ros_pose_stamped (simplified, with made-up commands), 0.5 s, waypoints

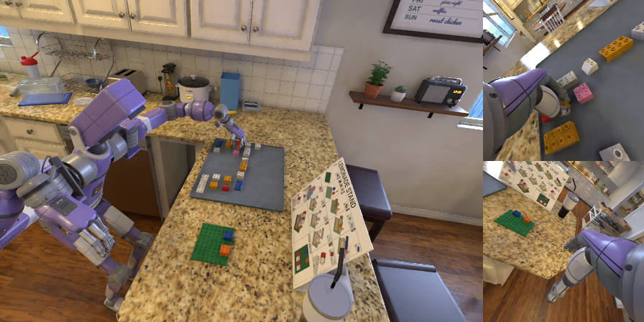R 382 -334 245, 0 0 -100, 100 0 0, 96, tips 15 -12 123, 21 106 124, 4 106 125, -13 107 122. L 511 546 24, 0 0 -100, -99 -13 0, 7, tips 15 -36 124, 24 -58 125, 6 -59 125, -10 -42 57. Base. Camera 811 -610 782, -18 79 -58, 96 27 8
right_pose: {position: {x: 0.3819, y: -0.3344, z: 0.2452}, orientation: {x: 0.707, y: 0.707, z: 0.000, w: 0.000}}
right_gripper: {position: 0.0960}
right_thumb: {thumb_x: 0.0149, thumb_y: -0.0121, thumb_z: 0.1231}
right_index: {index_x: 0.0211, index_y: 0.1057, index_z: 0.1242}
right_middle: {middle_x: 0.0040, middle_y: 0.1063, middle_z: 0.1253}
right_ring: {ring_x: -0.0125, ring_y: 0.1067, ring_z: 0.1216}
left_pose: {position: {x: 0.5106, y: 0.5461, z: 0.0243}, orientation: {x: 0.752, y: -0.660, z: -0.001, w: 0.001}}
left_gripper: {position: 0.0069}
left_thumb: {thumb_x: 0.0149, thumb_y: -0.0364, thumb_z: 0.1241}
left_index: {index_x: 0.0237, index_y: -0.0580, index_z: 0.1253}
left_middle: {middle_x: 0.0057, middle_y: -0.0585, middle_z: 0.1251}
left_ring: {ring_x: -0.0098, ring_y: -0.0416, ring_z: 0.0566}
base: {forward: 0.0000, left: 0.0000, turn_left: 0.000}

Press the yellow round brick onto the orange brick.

right_pose: {position: {x: 0.3820, y: -0.3346, z: 0.2453}, orientation: {x: 0.707, y: 0.707, z: 0.000, w: 0.000}}
left_pose: {position: {x: 0.5115, y: 0.5427, z: 0.0428}, orientation: {x: 0.751, y: -0.660, z: -0.001, w: 0.001}}
left_gripper: {position: 0.0000}
left_thumb: {thumb_x: 0.0170, thumb_y: -0.0525, thumb_z: 0.1180}
left_index: {index_x: 0.0217, index_y: -0.0490, index_z: 0.1223}
left_middle: {middle_x: 0.0057, middle_y: -0.0507, middle_z: 0.1211}
left_ring: {ring_x: -0.0108, ring_y: -0.0428, ring_z: 0.0553}
base: {forward: 0.0001, left: -0.0001, turn_left: 0.000}
